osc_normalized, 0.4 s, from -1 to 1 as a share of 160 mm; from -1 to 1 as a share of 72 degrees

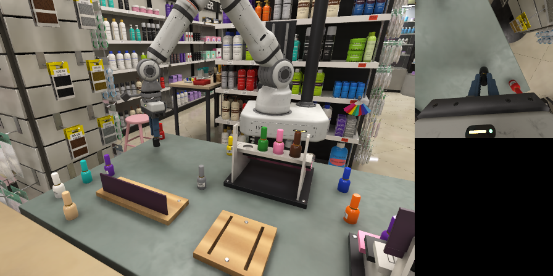R 377 -403 69, 0 0 -100, -62 -78 0, 14. Base. Camera 1072 13 366, -88 -27 -38, -29 96 -1

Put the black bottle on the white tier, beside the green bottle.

[0.175, 0.495, 0.215, 0.002, 0.003, 0.076, 1.00, 0.000, 0.000, 0.000]
